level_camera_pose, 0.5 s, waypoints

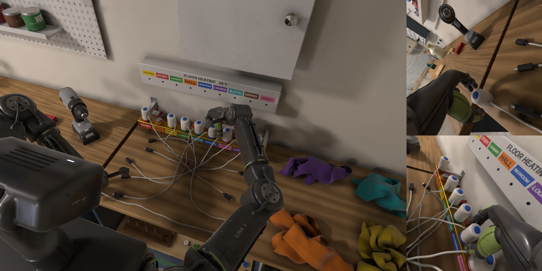R 50 752 763, -9 99 12, -43 -14 89, 41, tips 14 18 124, 23 74 126, 6 74 126, -10 43 57, -22 41 51. L -396 835 538, -22 98 1, 55 14 -82, 49, tips 15 -15 124, 23 -79 125, 6 -79 126, -10 -41 66, -22 -39 59. Base. Camera 875, 1 72 70, 100 -1 0
R512688441491599512457486589041t500500500i500500500m500500500r500500500l500500500 L401709384478598501555514418049t500500500i500500500m500500500r500500500l500500500 B500500500

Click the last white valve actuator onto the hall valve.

R512688441491599512457486589052t501495500i500507500m501506500r500498507l500498506 L402711385478598501555513418030t501491501i500511500m500510500
